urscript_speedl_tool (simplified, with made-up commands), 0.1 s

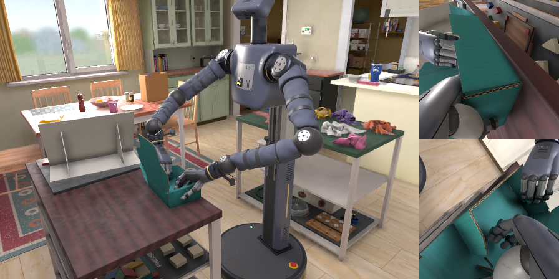R -232 612 1222, -27 96 0, 67 19 -72, 63, tips 14 9 125, 21 84 125, 4 90 126, -13 85 122, -28 87 109. L -122 615 1036, -62 61 -49, 61 -1 -79, 3, tips 14 -39 125, 21 -57 125, 4 -58 125, -13 -58 122, -28 -57 110. Base. Camera 1468, -1 34 94, 100 2 0

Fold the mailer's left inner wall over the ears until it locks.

right: speedl(in_tool([0.003, 0.007, -0.002, 0.00, 0.00, 0.00]), a=5)
right: rq_move(90)
right: set_thumb([0.000, 0.000, 0.000])
right: set_index([0.001, 0.011, 0.006])
right: set_middle([0.000, 0.000, 0.000])
right: set_ring([0.000, 0.000, 0.000])
right: set_little([0.000, 0.000, 0.000])
left: speedl(in_tool([-0.041, -0.010, -0.017, 0.02, -0.07, 0.00]), a=5)
left: rq_move(255)
left: set_thumb([0.000, 0.000, 0.000])
left: set_index([0.000, 0.000, 0.000])
left: set_middle([0.000, 0.000, 0.000])
left: set_ring([0.000, 0.000, 0.000])
left: set_little([0.000, 0.000, 0.000])
set_base([0.000, 0.000, 0.00])
